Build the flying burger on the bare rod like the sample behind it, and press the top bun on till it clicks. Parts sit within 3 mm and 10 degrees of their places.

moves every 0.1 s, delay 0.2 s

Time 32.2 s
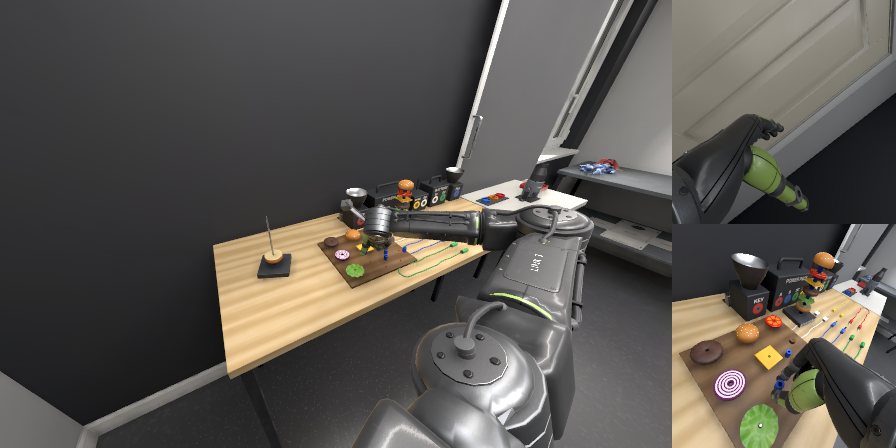C531 R519605395473594521558498581005t515528625i516552626m507543570r490541562l479540556e584552330 L368509242443489581580515559096t515512623i521394624m504394625r487393622l472396602e386586198 E450531

R454476499500489500500
R454476499500488500500
R454474499501488500500
R455473498501488500500
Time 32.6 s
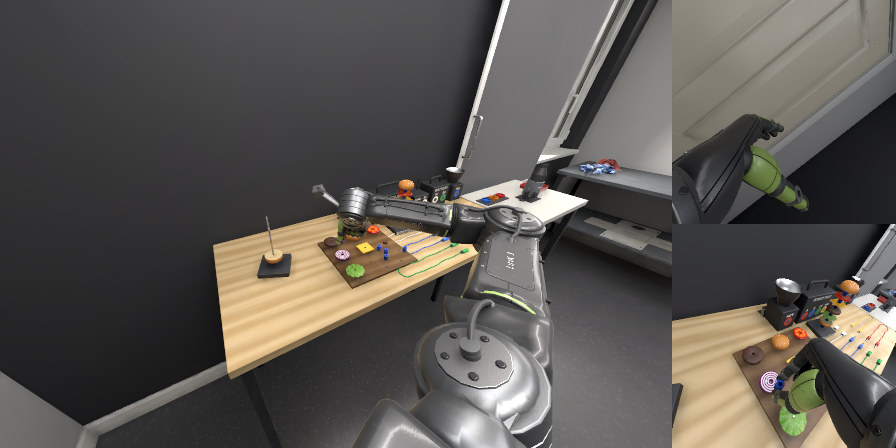C531 R499595395471594516545499589005t515528625i516552626m507543570r490541562l479540556e572557340 L368509242443489581580515559096t515512623i521394624m504394625r487393622l472396602e386586198 E450531

R456471498500488500500
R458470498500489500500e466500515
R458469498501490500500e465496513
R459469498501490500500e461494512
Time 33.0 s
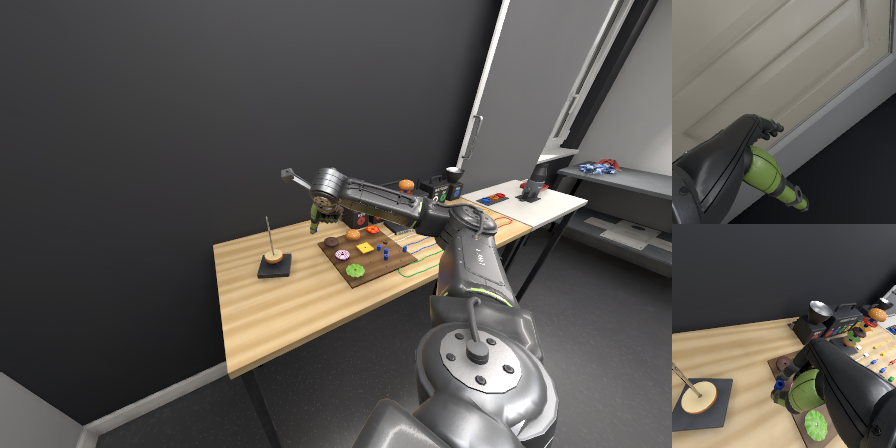C531 R479583395468594510528499596005t515528625i516552626m507543570r490541562l479540556e557559347 L368509242443489581580515559096t515512623i521394624m504394625r487393622l472396602e386586198 E450531

R460470499501492501500e462492510
R462474499500493501500
R470481498500495500500
R480488498501497500500
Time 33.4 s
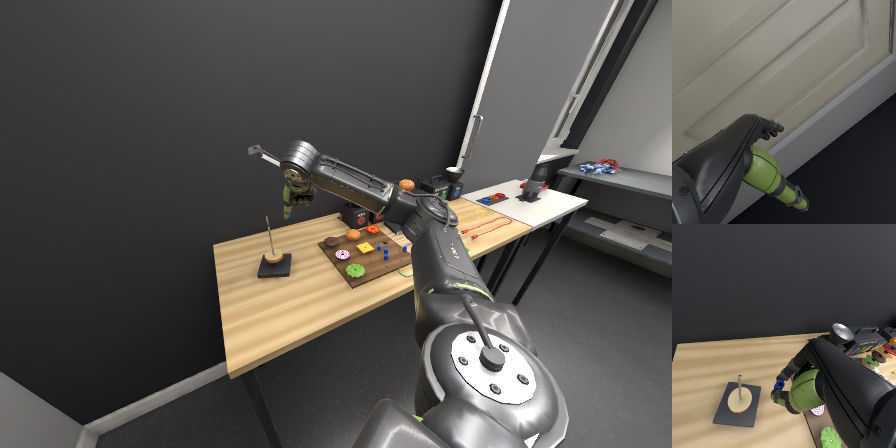C531 R461571395467594506514498599005t515528625i516552626m507543570r490541562l479540556e540555351 L368509242443489581580515559096t515512623i521394624m504394625r487393622l472396602e387586198 E450531

R491494499
R498497499
hold
hold
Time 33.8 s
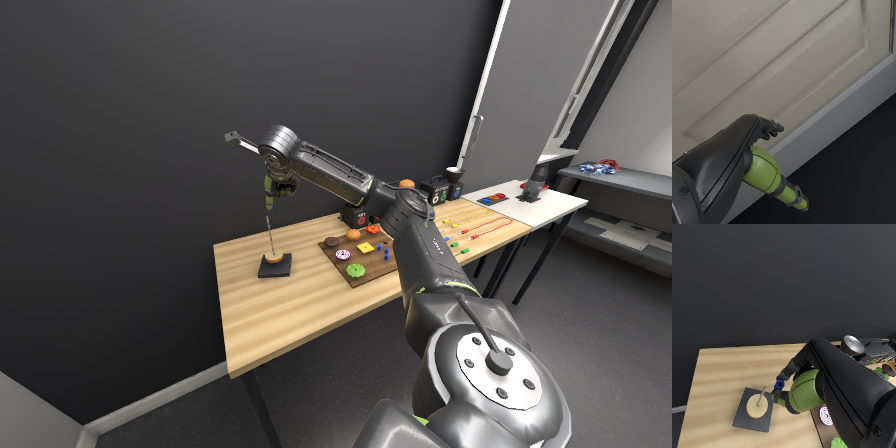C531 R453567394467594505510498599005t515528625i516552626m507543570r490541562l479540556e535554352 L368509242443489581580515559096t515512623i521394624m504394625r487393622l472396602e387586198 E450531

hold
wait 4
R501499498
hold
R501499499
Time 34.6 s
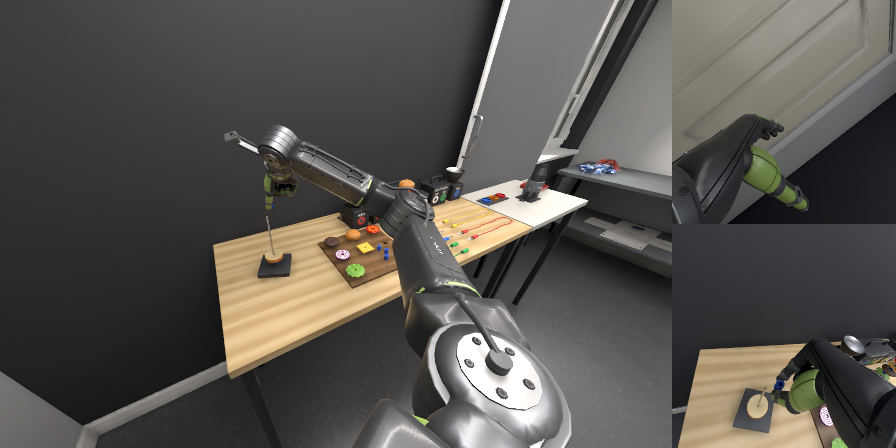C531 R453567394467594505510498599005t515528625i516552626m507543570r490541562l479540556e535554352 L368509242443489581580515559096t515512623i521394624m504394625r487393622l472396602e387586198 E450531

hold
hold
R495501500
R491504501
R490506502
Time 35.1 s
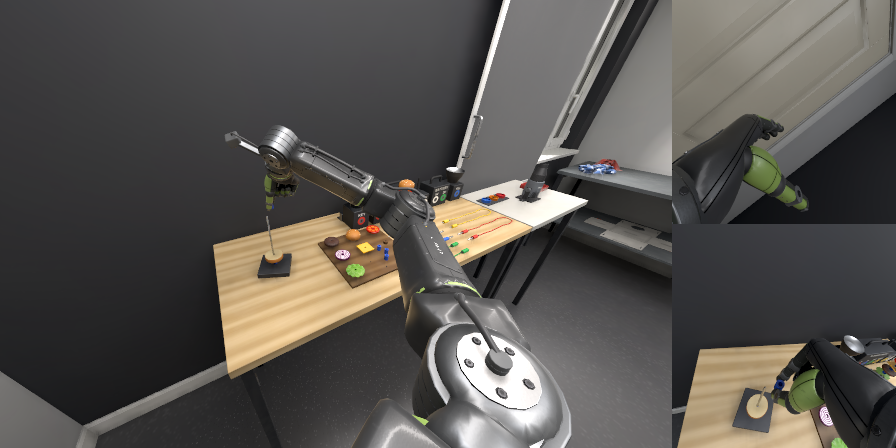C531 R452567395467594505510498599005t515528625i516552626m507543570r490541562l479540556e534554352 L368509242443489581580515559096t515512623i521394624m504394625r487393622l472396602e387586198 E450531

R492508502
R495509500
R499508499
R500506499
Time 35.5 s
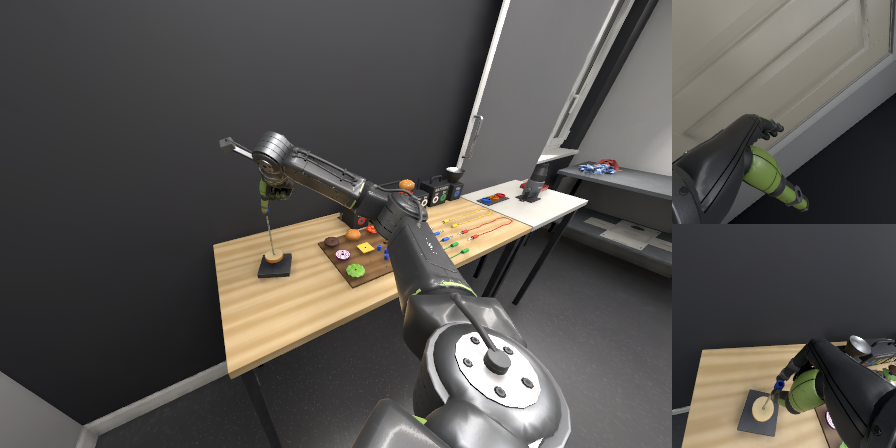C531 R449571396467594505510498599005t515528625i516552626m507543570r490541562l479540556e532556352 L368509242443489581580515559096t515512623i521394624m504394625r487393622l472396602e387586198 E450531

R501505499
R501504499
R500503499
hold
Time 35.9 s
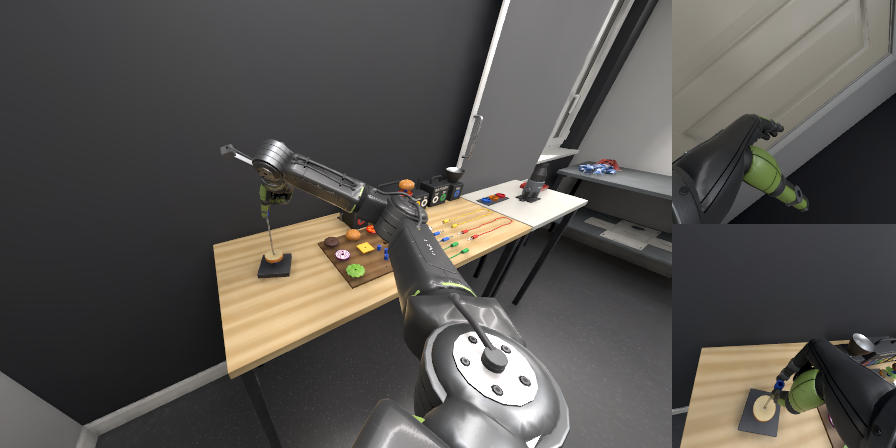C531 R449574396467594505510498599005t515528625i516552626m507543570r490541562l479540556e532557352 L368509242443489581580515559096t515512623i521394624m504394625r487393622l472396602e387586198 E450531

R500499498
hold
hold
R501506499
R501514499
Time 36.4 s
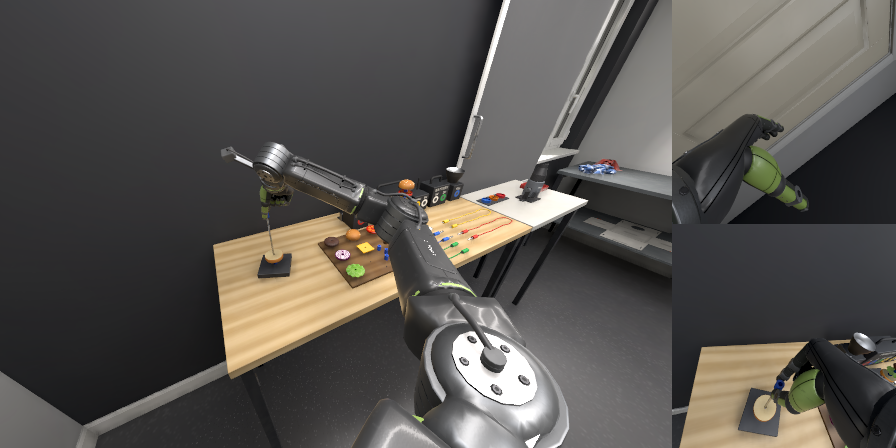C531 R449575396467594505510498599005t515528625i516552626m507543570r490541562l479540556e533557352 L368509242443489581580515559096t515512623i521394624m504394625r487393622l472396602e387586198 E450531

R501523499
R500530499
R500536499
R501538499e508512498
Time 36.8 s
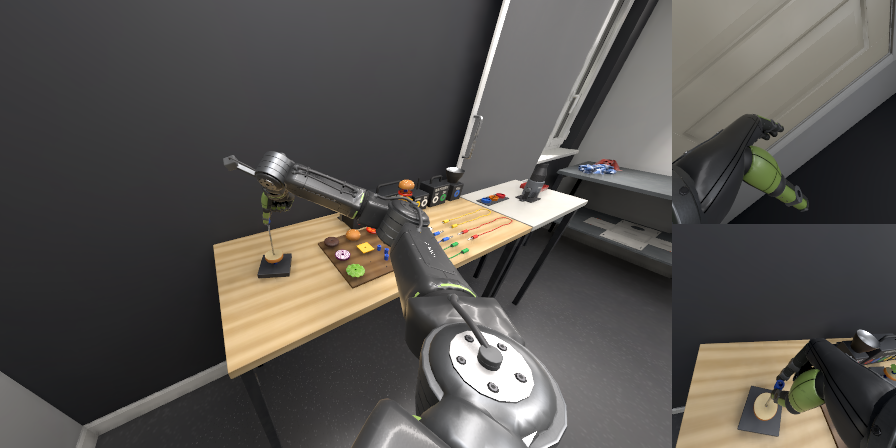C531 R449583396467594505510498599005t515528625i516552626m507543570r490541562l479540556e535562352 L368509242443489581580515559096t515512623i521394624m504394625r487393622l472396602e387586198 E450531

R501539499e507511498
R500537498e504512498
R500530498e503511498
R500521499
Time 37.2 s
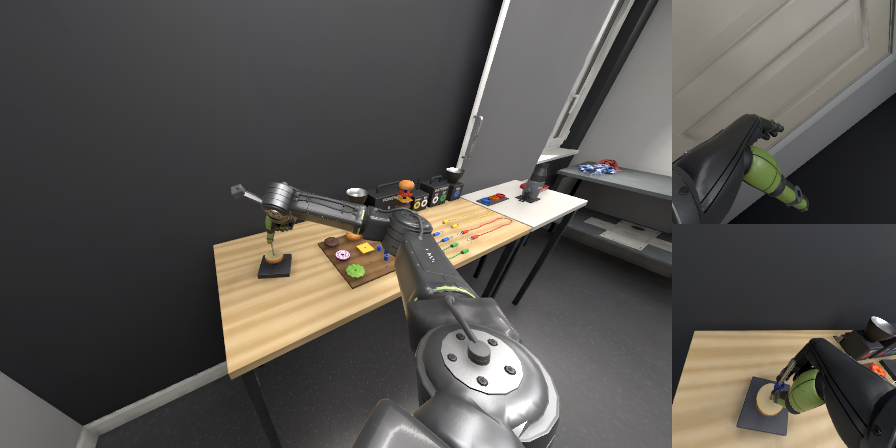C531 R449600396467594505510498599005t515528625i516552626m507543570r490541562l479540556e537567351 L368509242443489581580515559096t515512623i521394624m504394625r487393622l472396602e387586198 E450531

R501513499
R501506499
hold
R500499499
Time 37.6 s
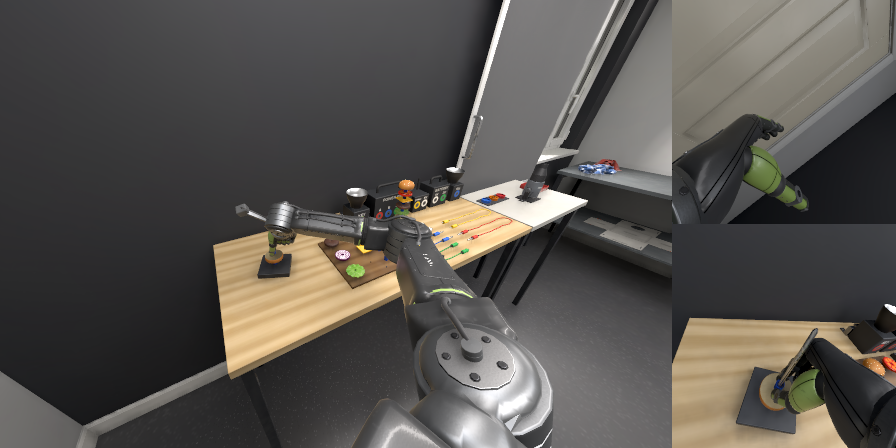C531 R449609396467594506510498599005t515528625i516552626m507543570r490541562l479540556e538570350 L368509242443489581580515559096t515512623i521394624m504394625r487393622l472396602e387586198 E450531

hold
hold
Rt501505499i500500499m500500499r500500499
R502497498t500502500r500500499
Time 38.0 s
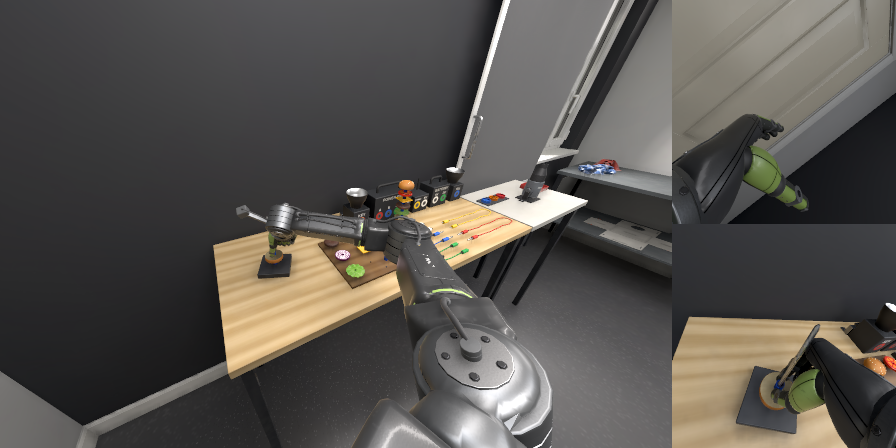C531 R449610396467594506510498599005t515528625i516552626m507543570r490541562l479540556e537570350 L368509242443489581580515559096t515512623i521394624m504394625r487393622l472396602e387586198 E450531

R509496498t500499500i500501500m500500501r500500501
R517495497t500497500i500503501m500500501r500500501
R527494496499501500500t500495500i499506501
R534493495t500486499i498527501m500500502r500500501l500500502
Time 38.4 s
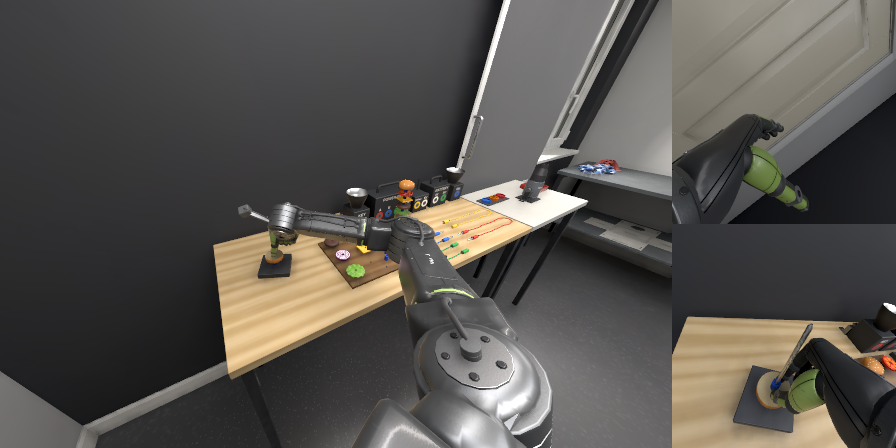C531 R453609395467594506510498599005t515527625i517550625m507543570r490541563l479540556e541569350 L368509242443489581580515558096t515512623i521394624m504394625r487393622l472396602e387586198 E450531

R542495492500504500500t500477499i498533500m500500503r500500502
R548498490500508500500t500469499i499537498
R550501489500511500500t500478499i500526498r500500502l500500502
R550503487500512500500t500492499m499500501
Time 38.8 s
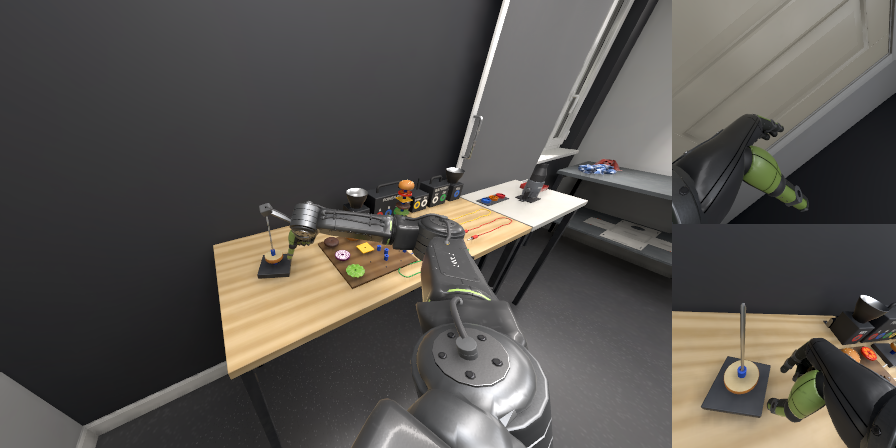C531 R470607393467594508517498599046t515503625i515585627m507543573r491541564l479540558e557565346 L368509242443489581580515558096t515512623i521394624m504394625r487393622l472396602e387586198 E450531

R550503487500512500500r500499501
R549502488499513500500
R550501488499513500500
R550500488499513499500
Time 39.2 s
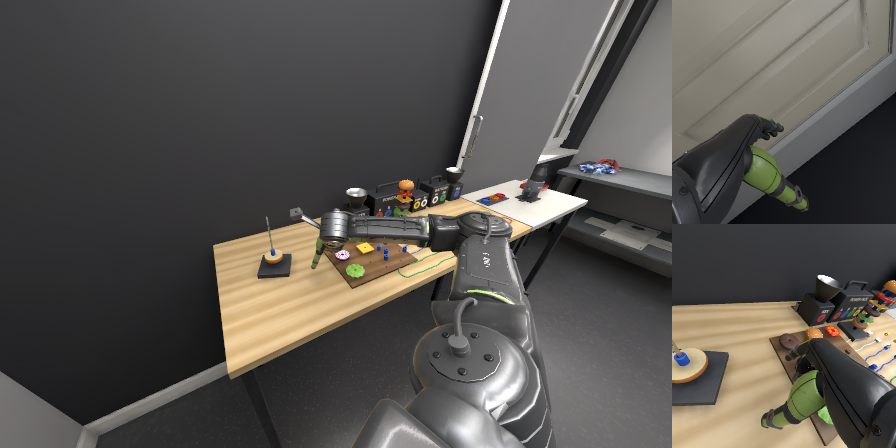C531 R492609388468594514536498593061t515495624i515598625m506543574r491540566l479539560e573559339 L368509242443489581580515558096t515512623i521394624m504394625r487393622l472396602e386586198 E450531

R548500489500511499500e528483477
R543500490500509500500
R533500492500506500500
R523501493499503499500
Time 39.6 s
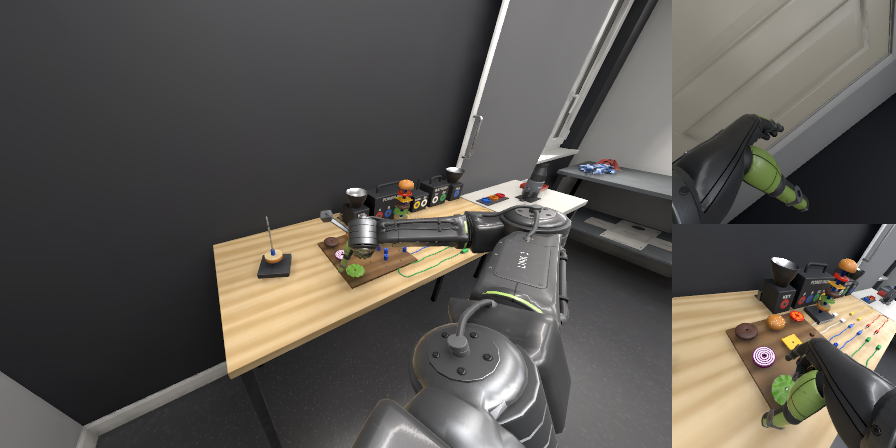C531 R513609384471594519551498586060t515495624i515598625m506543574r491540566l479539560e585550329 L368509242443489581580515558096t515512623i521394624m504394625r487393622l472396602e386586198 E450531

R511500496
hold
R499499499500500500500
hold
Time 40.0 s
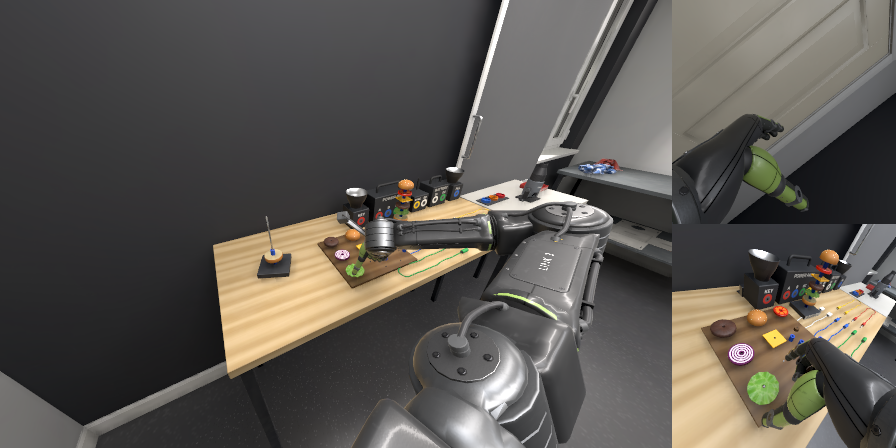C531 R519609382472594519553499585060t515495624i515598625m506543574r491540566l479539560e589547324 L368509242443489581580515559096t515512623i521394624m504394625r487393622l472396602e386586198 E450531

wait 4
R499499500
hold
R499498499
hold
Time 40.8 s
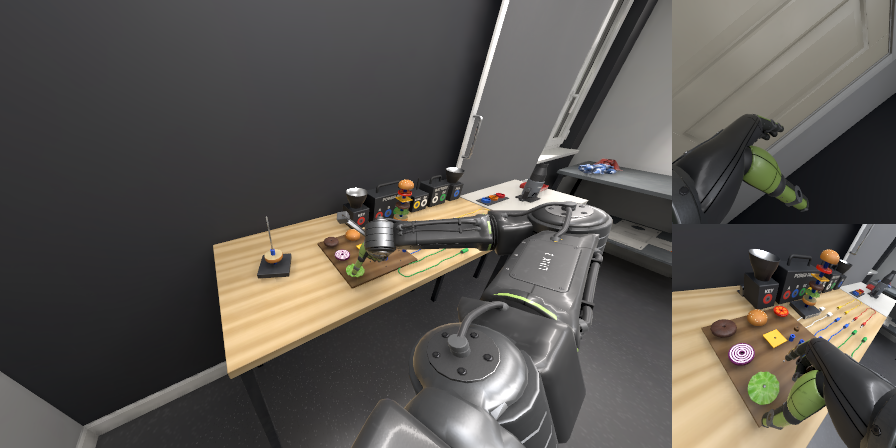C531 R519609382472594519553499585060t515495624i515598625m506543574r491540566l479539560e589547325 L368509242443489581580515559096t515512623i521394624m504394625r487393622l472396602e386586198 E450531

hold
R495510502t500506500i500495500
R490521506
R490523506t500506500i500496500
R493519504t500504500i500496500
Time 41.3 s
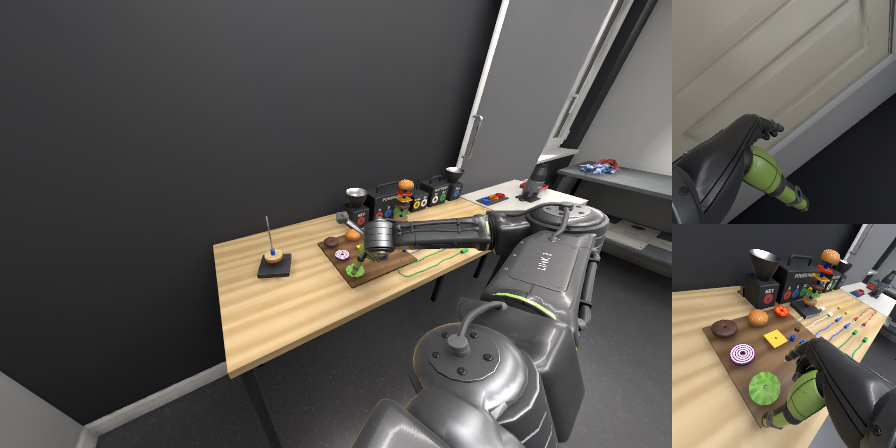C531 R518613383472594519553499585056t515499624i515595626m506543574r491540566l479539560e586549328 L368509242443489581580515559096t515512623i521394624m504394625r487393622l472396602e386586198 E450531

R496512501t500505500
R498506500t500509501i500492501m500500498r499500498l500500498
R500503499t500503500i500498500m501500500r499500500l500499500
R500503499t500498500m500500501r500500501
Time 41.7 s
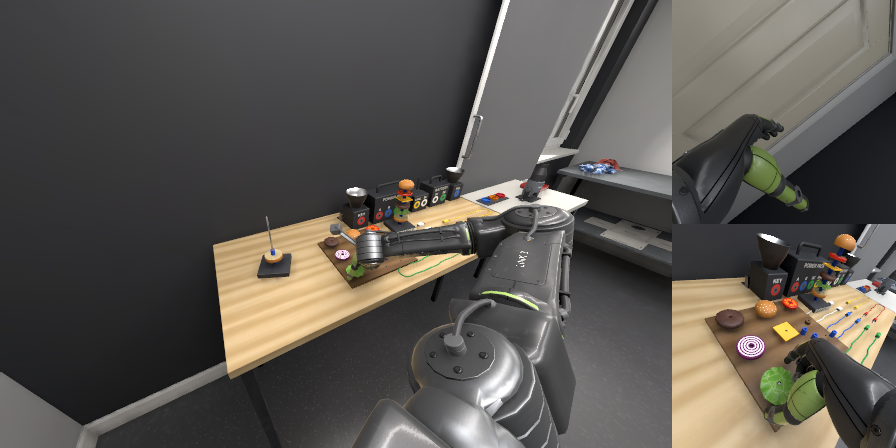C531 R515620385472594519553499585047t515505624i515590626m506543574r490540566l479539559e583552331 L368509242443489581580515558096t515512623i521394624m504394625r487393622l472396602e386586198 E450531

hold
R500501498t499496500
Rt499495500i500501500
R499501498
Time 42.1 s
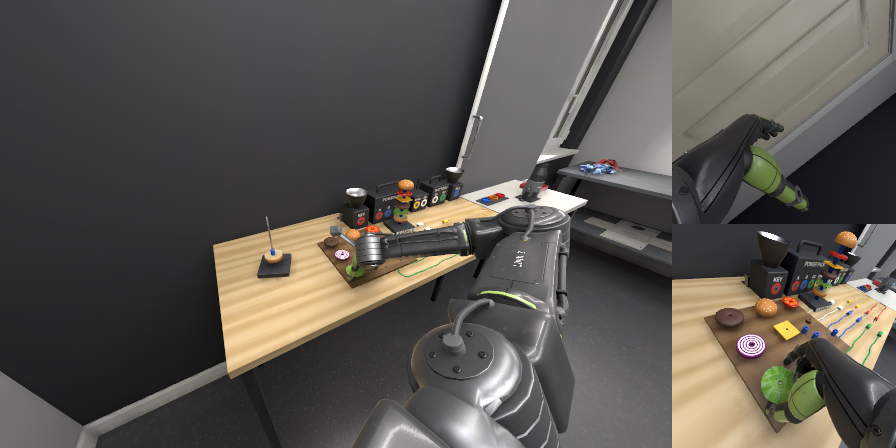C531 R515621385472594519553499585044t516507624i515588626m506543574r490540566l478539559e583552331 L368509242443489581580515559096t515512623i521394624m504394625r487393622l472396602e386586198 E450531

Rt498494500
hold
Rt499501500i500496500
R499499498
R499496498t499502500i500496500
Rt499502500i500496500
Ri500496500
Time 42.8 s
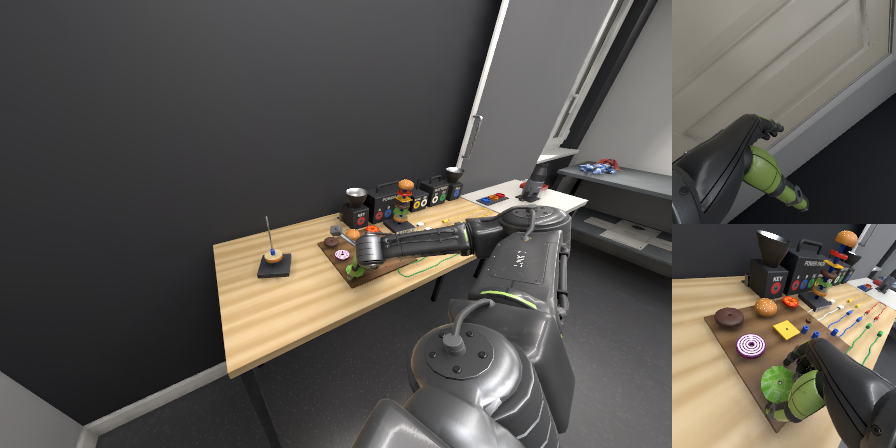C531 R515621385472594519553499585042t516508625i515586626m506543574r490540566l478539559e583552331 L368509242443489581580515559096t515512623i521394624m504394625r487393622l472396602e386586198 E450531

Rt500502500i500496500
Rt500502500i500495500
Rt500503500i500495500
Ri500495500
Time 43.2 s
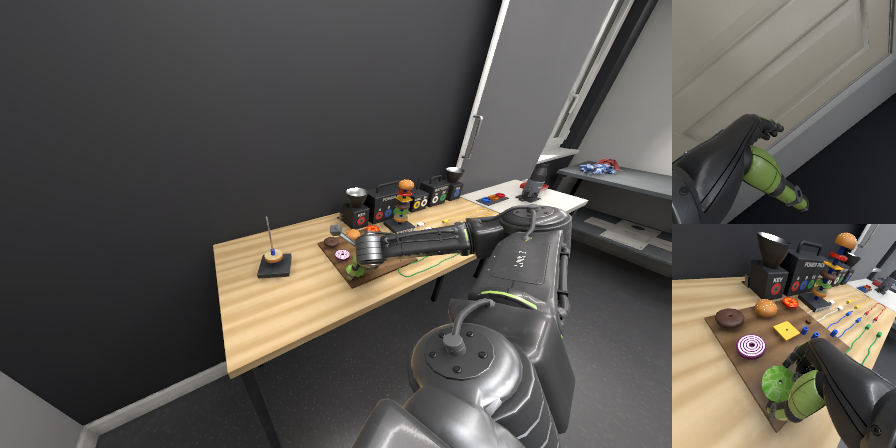C531 R515620385472594519553499585036t515510625i515579626m506543574r490540566l478539559e584552331 L368509242443489581580515559096t515512623i521394624m504394625r487393622l472396602e386586198 E450531

Ri500497500
Rt501508499i501492499m500500497r500500498l501501498
Rt501513499i501487498r500500497
Rt501514499i501486498m501500497l501501497
R500497499t501516498i502484497m501500497r500500497
R500489499m500500497r500500497l500500498
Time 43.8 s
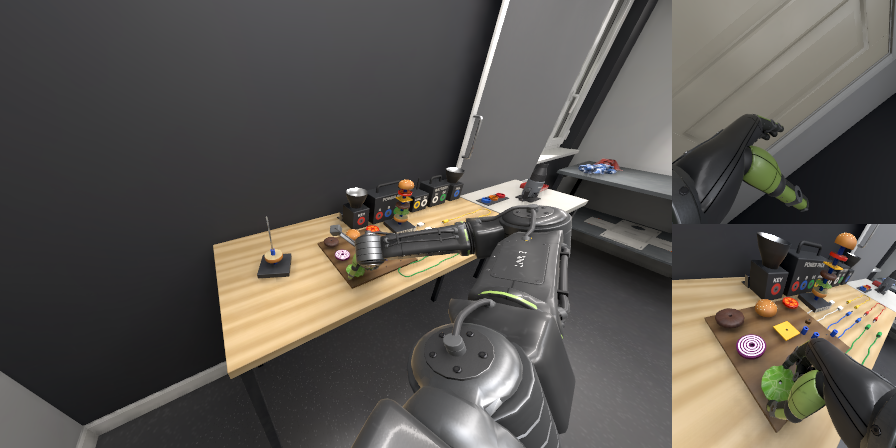C531 R515620385472594519553499585034t515512625i515578625m506543572r490540564l479540557e584552331 L368509242443489581580515559096t515512623i521394624m504394625r487393622l472396602e386586198 E450531

R498479499m500500497r500500497l500500498
R490470500501499500500i501485498m500500497r500500497l500500498
R479464502501496500500
R467464504500493499500m500500497r500501497l500501498
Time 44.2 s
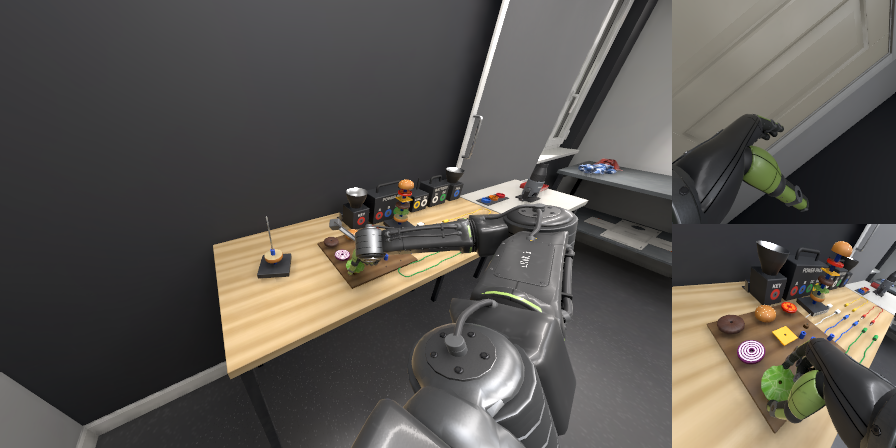C531 R513613385472594519553498585034t515512624i516577625m506543568r490540560l479540555e584551330 L368509242443489581580515559096t515512623i521394624m504394625r487393622l472396602e386586198 E450531

R459467506500491499500
R455470506500490500500m500500497l500501498
R454470506500489500500m500501498r499501499l500501498
R454469506500488500500
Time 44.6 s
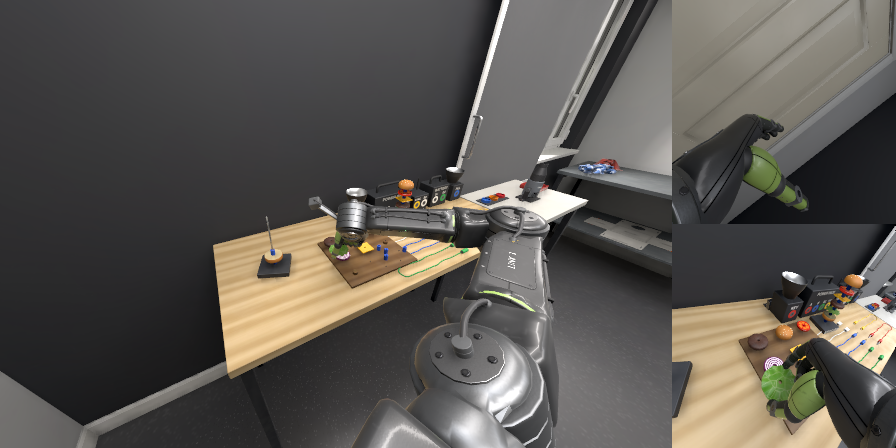C531 R497598388471594515542498591033t515512624i515578626m506544565r491541558l478541552e575556338 L368509242443489581580515559096t515512623i521394624m504394625r487393622l472396602e386586198 E450531

R455468506501487501500
R457466506501488501500m500501499r500501499e465503516
R459465505501489500500e462498515
R460465505501491500500e462495513
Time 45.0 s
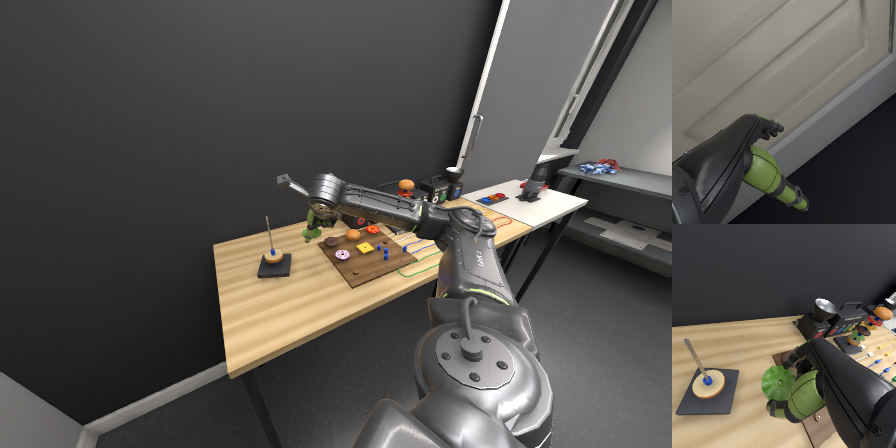C531 R477585391468594509524499597034t515512624i515578626m506545563r490542557l478542551e559561346 L368509242443489581580515559096t515512623i521394624m504394625r487393622l472396602e387586198 E450531

R463468505501492500500e460494511
R471475503501495500500
R480484501500497501500
R490491500
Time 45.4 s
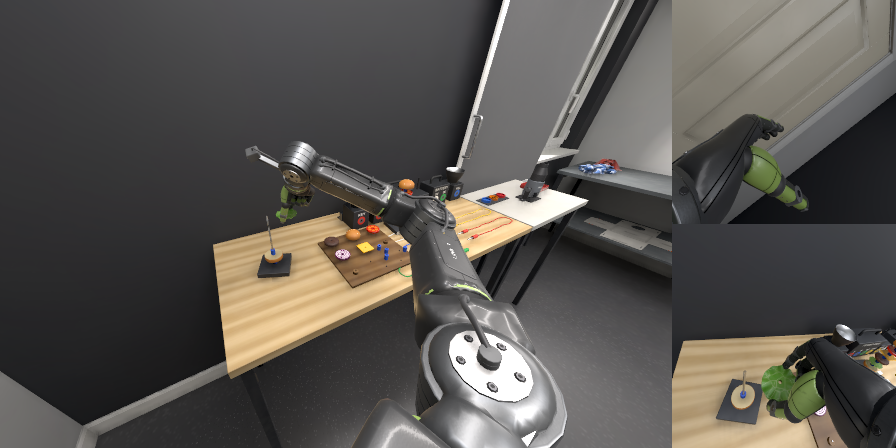C531 R461572393468595506512498599034t515512624i515578626m506545562r490542556l478542551e543557351 L368509242443489581580515559096t515512623i521394624m504394625r487393622l472396602e387585198 E450531

hold
R500499499501500500500
hold
hold
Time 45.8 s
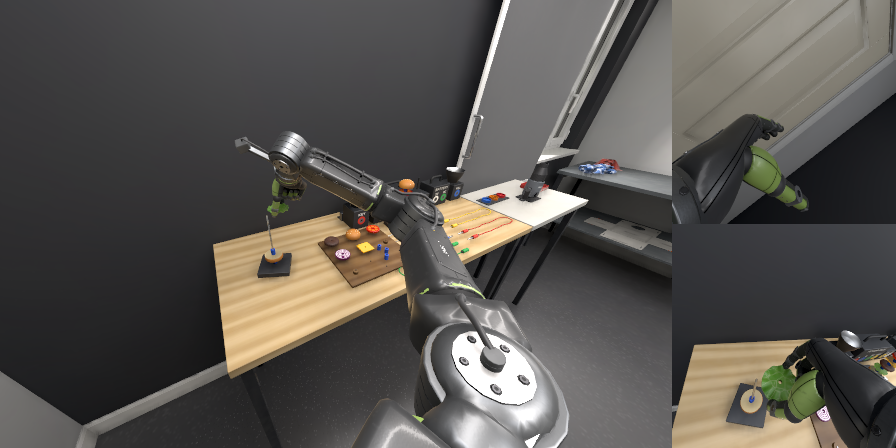C531 R458570394467594505511498599034t515512624i515578626m506545562r490542556l478542551e540557351 L368508242443489581580515558096t515512623i521394624m504394625r487393622l472396602e386585198 E450531

hold
R501499499
hold
hold
hold
